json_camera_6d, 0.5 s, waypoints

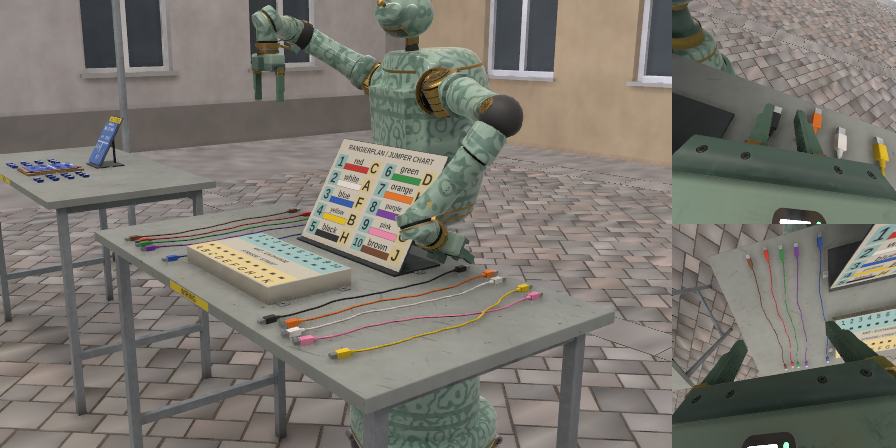R -194 -369 2147, 0 97 24, 59 19 -78, 110. L 300 78 1759, 61 37 70, 70 16 -70, 30. Base. Camera 1395, -1 -97 -24
{"right": {"position": [-0.194, -0.369, 2.147], "rotation": [0.805, -0.142, 0.575, 0.593, 0.192, -0.782], "gripper": 0.110}, "left": {"position": [0.300, 0.078, 1.759], "rotation": [0.374, -0.913, 0.163, 0.698, 0.161, -0.697], "gripper": 0.030}, "base": [0.000, 0.000, 0.000]}

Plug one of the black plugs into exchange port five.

{"right": {"position": [-0.194, -0.370, 2.147], "rotation": [0.805, -0.142, 0.576, 0.593, 0.192, -0.782], "gripper": 0.110}, "left": {"position": [0.290, 0.099, 1.770], "rotation": [0.371, -0.914, 0.166, 0.704, 0.160, -0.692], "gripper": 0.030}, "base": [0.000, 0.000, 0.000]}
